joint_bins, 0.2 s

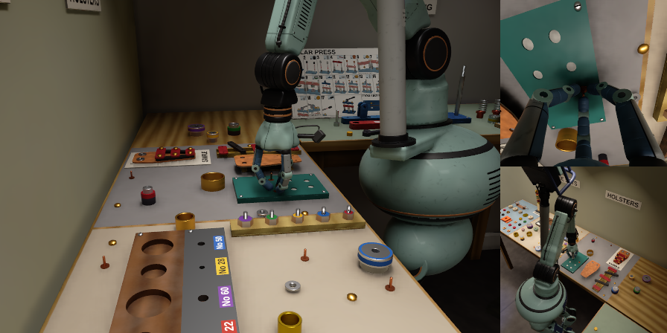R joints -73 30 127 -21 21 -7, 85 371 29, 0 0 -100, -17 98 0, 14, tips 0 -15 146, 13 7 147, -13 7 146. Torso joints 272. Base. Camera -497 1011 379, 68 -65 -33, -69 -72 0

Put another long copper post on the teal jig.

127 124 128 131 131 125 25 128 128 128 128 128 128 128 128 128 128 128 128 128
